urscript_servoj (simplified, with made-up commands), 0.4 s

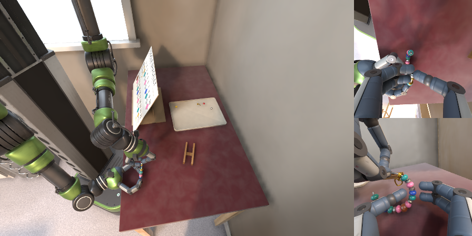R joints 16 -5 39 101 -86 -52, 417 -113 37, 92 40 -2, 39 -92 -9, 22, tips 0 -20 129, 12 19 131, -12 19 130. L joints -53 4 84 -42 -79 -98, 399 -71 75, 4 1 -100, 91 41 4, 0, tips 0 9 129, 12 -6 129, -12 -10 131. Torso joints 755. Base. Camera 625 -303 732, -20 61 -77, 94 35 2
right: servoj([0.2749, -0.0893, 0.6859, 1.7542, -1.4964, -0.9073])
right: rq_move(211)
right: set_thumb([0.000, -0.020, 0.129])
right: set_index([0.012, 0.019, 0.131])
right: set_middle([-0.012, 0.019, 0.130])
left: servoj([-0.9230, 0.0663, 1.4702, -0.7323, -1.3850, -1.7054])
left: rq_move(255)
left: set_thumb([0.000, 0.009, 0.129])
left: set_index([0.012, -0.006, 0.129])
left: set_middle([-0.012, -0.010, 0.131])
set_torso([0.755])
set_base([0.000, 0.000, 0.0000])

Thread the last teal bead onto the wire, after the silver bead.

right: servoj([0.2706, -0.1163, 0.7096, 1.7744, -1.4775, -0.9275])
right: rq_move(210)
right: set_thumb([0.000, -0.021, 0.130])
right: set_middle([-0.012, 0.018, 0.130])
left: servoj([-0.9561, 0.0270, 1.5032, -0.7878, -1.3798, -1.6183])
left: set_thumb([0.000, 0.007, 0.129])
left: set_middle([-0.012, -0.004, 0.127])
set_base([0.000, 0.000, -0.0001])
